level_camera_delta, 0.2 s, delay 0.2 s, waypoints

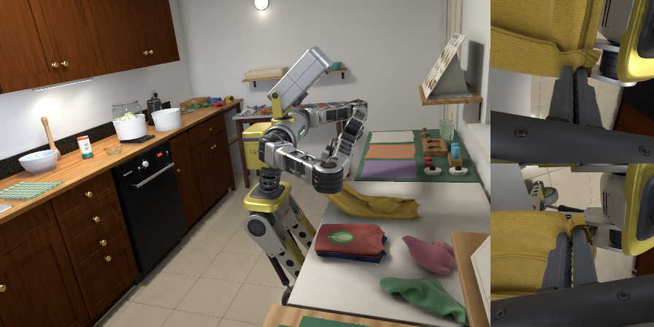R 228 569 1360, -40 86 32, -84 -49 25, 4. L 288 569 1508, -52 85 5, -76 -50 41, 2. Base. Camera 1501, -4 31 95, 99 14 0

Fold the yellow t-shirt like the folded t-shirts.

R500484500501500502496 L500484500501500502498 B500500500
